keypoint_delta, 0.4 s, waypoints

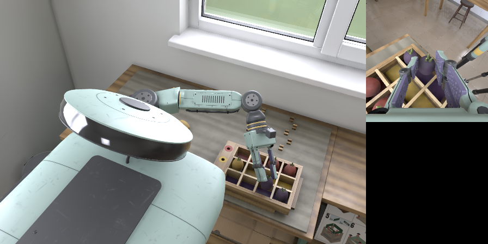R 278 900 667, 18 59 -79, -94 -14 -32, 34. Base. Camera 1014, 0 70 71, 100 0 0

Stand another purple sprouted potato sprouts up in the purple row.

R498525502494496495509500501 B500500500
